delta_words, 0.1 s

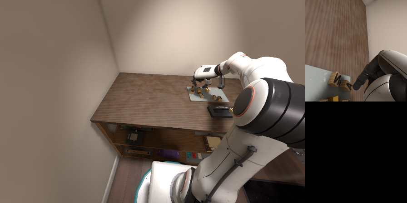R 354 467 623, 26 90 35, -81 1 59, 22, tips 22 36 176, 22 97 178, 9 61 105, -14 57 94, -30 56 84. Base. Camera 546, 0 72 69, 100 0 0

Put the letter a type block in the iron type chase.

R left 21 down 5 away 25 ccw 7 close 1t500500500i500499500m500500499r500500500l501500500 B500500500
